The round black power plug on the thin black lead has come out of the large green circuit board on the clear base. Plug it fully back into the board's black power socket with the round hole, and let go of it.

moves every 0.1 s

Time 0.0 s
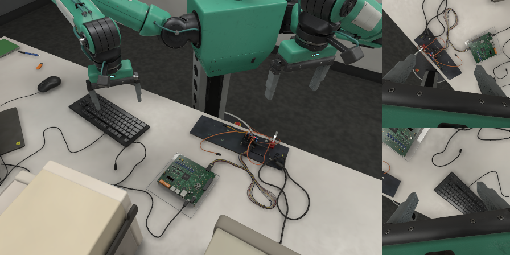C548 R448635395500600501404500472110e398574474 L561601369500600500404500472110e627585422

R501499501500500500460 L501499502
R500502501499499500460
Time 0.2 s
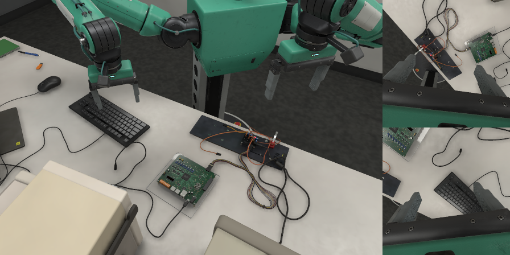C548 R448635395500600501404500472087e398574474 L561601369500600500404500472110e627585422

R498507501496498499460
R496516500493496499460
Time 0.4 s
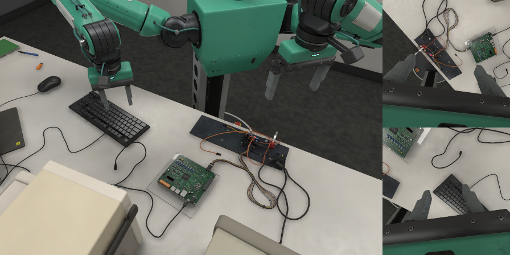C548 R447638395500600497405500470047e397575475 L561601369500600500404500472110e627585422

R493525499490494498469
R490535496485492497500
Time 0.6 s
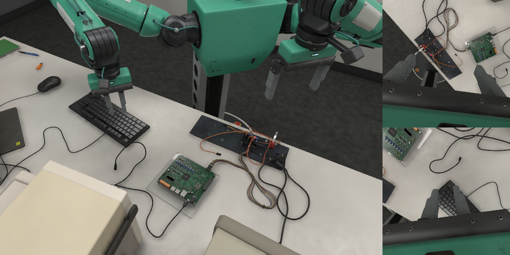C548 R446642395502600491406499467027e396578479 L561601369500600500404500472110e627585422

R488543495481489497500
R487549495479488497500
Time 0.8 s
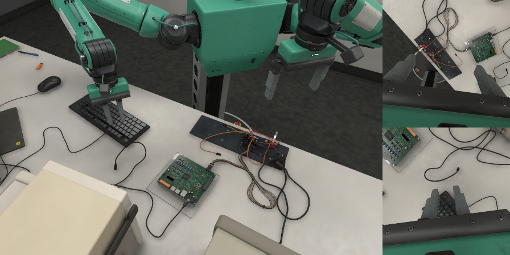C548 R442655393507596474410495457027e395581486 L561601369500600500404500472110e627585422

R487552495478487496500
R487552496477487496500
